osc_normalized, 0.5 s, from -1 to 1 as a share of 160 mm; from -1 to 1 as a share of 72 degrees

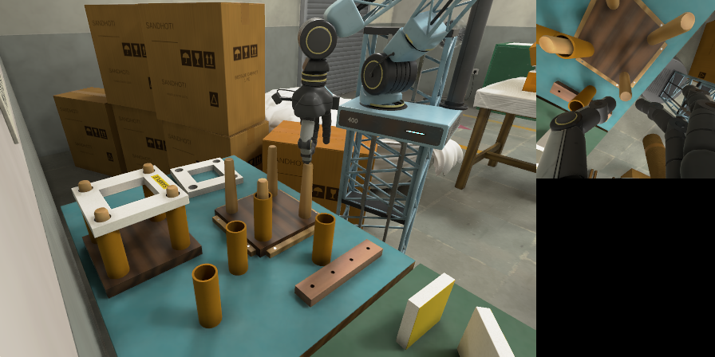R 501 -38 1123, -3 -1 -100, -94 -33 3, 32, tips 0 -29 175, 30 100 173, 0 27 177, -30 100 173. Base. Camera 1186 342 1453, -70 -53 -47, -60 80 0

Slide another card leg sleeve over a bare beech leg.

[0.000, -0.002, 0.093, 0.007, -0.024, -0.001, 0.48, 0.000, 0.000, 0.000, 0.000, 0.091, -0.065, 0.000, 0.000, 0.000, 0.000, 0.091, -0.069, 0.000, 0.000, 0.000]
